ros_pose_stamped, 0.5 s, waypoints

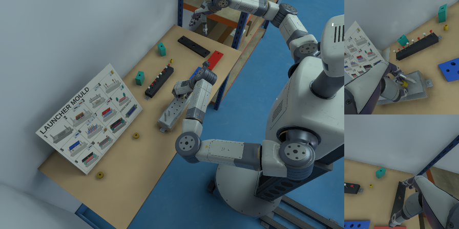R 586 -436 201, 1 25 -97, 86 -50 -12, 96, tips 15 -12 123, 21 106 124, 4 106 125, -13 107 122, -28 104 102. L 534 -69 77, -2 0 -100, -100 -9 2, 23, tips 14 -28 125, 24 -65 125, 6 -66 126, -10 -40 66, -22 -39 60. Base. Camera 324 591 1045, 19 -48 -86, -93 -37 0
right_pose: {position: {x: 0.5857, y: -0.4361, z: 0.2009}, orientation: {x: -0.863, y: -0.489, z: -0.069, w: 0.108}}
right_gripper: {position: 0.0960}
right_thumb: {thumb_x: 0.0150, thumb_y: -0.0121, thumb_z: 0.1231}
right_index: {index_x: 0.0211, index_y: 0.1057, index_z: 0.1242}
right_middle: {middle_x: 0.0040, middle_y: 0.1063, middle_z: 0.1253}
right_ring: {ring_x: -0.0125, ring_y: 0.1067, ring_z: 0.1216}
right_little: {little_x: -0.0281, little_y: 0.1044, little_z: 0.1022}
left_pose: {position: {x: 0.5336, y: -0.0688, z: 0.0774}, orientation: {x: 0.738, y: -0.675, z: -0.005, w: 0.008}}
left_gripper: {position: 0.0227}
left_thumb: {thumb_x: 0.0145, thumb_y: -0.0278, thumb_z: 0.1246}
left_index: {index_x: 0.0237, index_y: -0.0650, index_z: 0.1250}
left_middle: {middle_x: 0.0059, middle_y: -0.0659, middle_z: 0.1257}
left_ring: {ring_x: -0.0100, ring_y: -0.0399, ring_z: 0.0660}
left_little: {little_x: -0.0215, little_y: -0.0391, little_z: 0.0595}
base: {forward: 0.0000, left: 0.0000, turn_left: 0.000}

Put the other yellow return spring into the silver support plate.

right_pose: {position: {x: 0.6575, y: -0.3522, z: 0.2023}, orientation: {x: -0.844, y: -0.536, z: 0.000, w: 0.003}}
right_thumb: {thumb_x: 0.0149, thumb_y: -0.0120, thumb_z: 0.1231}
left_pose: {position: {x: 0.5337, y: -0.0689, z: 0.0781}, orientation: {x: 0.738, y: -0.675, z: -0.004, w: 0.008}}
left_gripper: {position: 0.0229}
left_thumb: {thumb_x: 0.0146, thumb_y: -0.0273, thumb_z: 0.1238}
left_index: {index_x: 0.0238, index_y: -0.0650, index_z: 0.1250}
left_middle: {middle_x: 0.0059, middle_y: -0.0663, middle_z: 0.1249}
left_ring: {ring_x: -0.0100, ring_y: -0.0399, ring_z: 0.0658}
left_little: {little_x: -0.0211, little_y: -0.0392, little_z: 0.0589}
